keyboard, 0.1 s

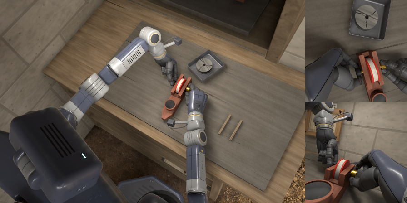R -5 1106 582, -21 59 78, 38 -69 62, 10, tips 15 30 124, 15 64 125, 7 45 63, -11 43 56, -22 42 50. L -69 1108 629, 10 60 -79, -33 -73 -60, 12, tips 15 -28 124, 15 -65 125, 7 -45 63, -10 -43 56, -22 -42 51. Base. Camera 1165, -13 89 43, 99 14 0

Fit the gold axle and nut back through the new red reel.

R> x10 L> x12
